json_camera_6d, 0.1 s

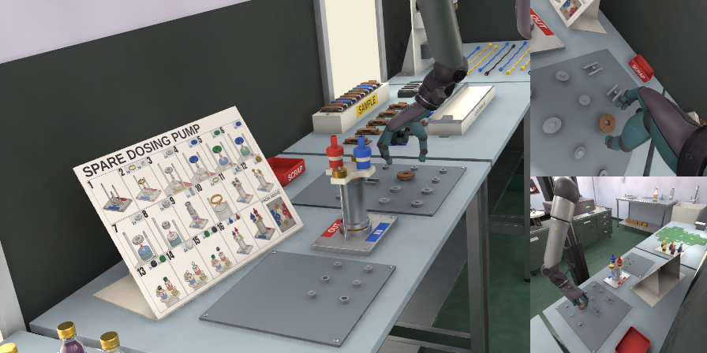R 337 -46 1556, 14 92 35, -96 4 28, 61, tips 15 8 124, 23 84 125, 6 85 125, -10 41 66, -21 39 60. Base. Camera 1369, -13 -94 -32
{"arm": {"position": [0.337, -0.046, 1.556], "rotation": [-0.241, 0.379, -0.893, -0.960, 0.039, 0.276], "gripper": 0.061, "thumb": [0.015, 0.008, 0.124], "index": [0.023, 0.084, 0.125], "middle": [0.006, 0.085, 0.125], "ring": [-0.010, 0.041, 0.066], "little": [-0.021, 0.039, 0.060]}, "base": [0.000, 0.000, 0.000]}

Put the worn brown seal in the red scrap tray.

{"arm": {"position": [0.338, -0.029, 1.562], "rotation": [-0.241, 0.381, -0.893, -0.960, 0.038, 0.276], "gripper": 0.054, "thumb": [0.015, 0.013, 0.124], "index": [0.023, 0.082, 0.125], "middle": [0.006, 0.083, 0.125], "ring": [-0.010, 0.041, 0.066], "little": [-0.021, 0.039, 0.060]}, "base": [0.000, 0.000, 0.000]}
